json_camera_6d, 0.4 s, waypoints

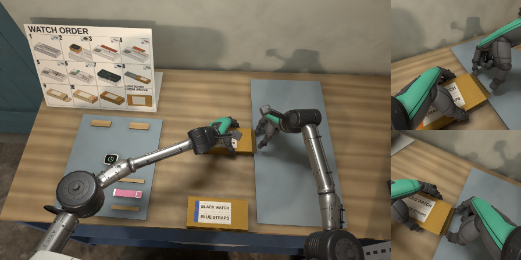R 216 26 957, -33 68 65, 4 -68 73, 34, tips 15 13 124, 16 81 126, 6 43 75, -10 40 66, -21 39 60. L 134 29 976, 49 47 73, -15 87 -46, 85, tips 15 8 124, 21 -93 126, 4 -92 126, -13 -90 122, -28 -95 107. Base. Camera 907, -2 -47 -88
{"right": {"position": [0.216, 0.026, 0.957], "rotation": [-0.942, -0.269, -0.203, 0.037, -0.682, 0.731], "gripper": 0.034, "thumb": [0.015, 0.013, 0.124], "index": [0.016, 0.081, 0.126], "middle": [0.006, 0.043, 0.075], "ring": [-0.010, 0.040, 0.066], "little": [-0.021, 0.039, 0.060]}, "left": {"position": [0.134, 0.029, 0.976], "rotation": [0.859, -0.121, -0.498, -0.146, 0.874, -0.464], "gripper": 0.085, "thumb": [0.015, 0.008, 0.124], "index": [0.021, -0.093, 0.126], "middle": [0.004, -0.092, 0.126], "ring": [-0.013, -0.090, 0.122], "little": [-0.028, -0.095, 0.107]}, "base": [0.000, 0.000, 0.000]}

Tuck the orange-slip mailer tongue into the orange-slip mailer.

{"right": {"position": [0.211, 0.027, 0.960], "rotation": [-0.945, -0.238, -0.224, 0.000, -0.685, 0.729], "gripper": 0.036, "thumb": [0.015, 0.013, 0.124], "index": [0.016, 0.084, 0.126], "middle": [0.006, 0.044, 0.074], "ring": [-0.010, 0.040, 0.065], "little": [-0.021, 0.039, 0.059]}, "left": {"position": [0.136, 0.031, 0.976], "rotation": [0.855, -0.118, -0.505, -0.157, 0.870, -0.468], "gripper": 0.070, "thumb": [0.012, -0.031, 0.124], "index": [0.021, -0.075, 0.126], "middle": [0.005, -0.081, 0.125], "ring": [-0.012, -0.083, 0.122], "little": [-0.027, -0.092, 0.108]}, "base": [0.000, 0.000, 0.000]}
